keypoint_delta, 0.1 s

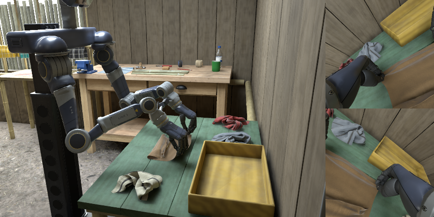R 55 531 1076, 5 100 6, 97 -3 -26, 0, tips 15 46 121, 21 53 125, 4 54 124, -13 50 122, -28 52 110. L 113 531 1273, 2 100 -7, -96 4 26, 0, tips 14 -41 125, 21 -48 125, 4 -50 126, -12 -47 122, -28 -49 109. Base. Camera 580, -1 30 95, 100 2 0

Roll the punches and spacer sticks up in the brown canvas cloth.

R499497500496499502504499499t501508497i499494497m500497499r500500500l500500500 L499496500t503480492i499510495m501506497r500499500l500499500 B500500500
